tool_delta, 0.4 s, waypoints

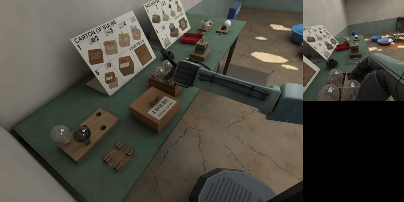R 72 443 614, -44 72 54, 76 -2 65, 49, tips 19 20 148, 31 86 150, 8 89 150, -13 51 67. Camera 546, -4 71 70, 100 6 0

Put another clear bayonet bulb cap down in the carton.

R496500505500500500485t500513499i499495499m500491497r500499500
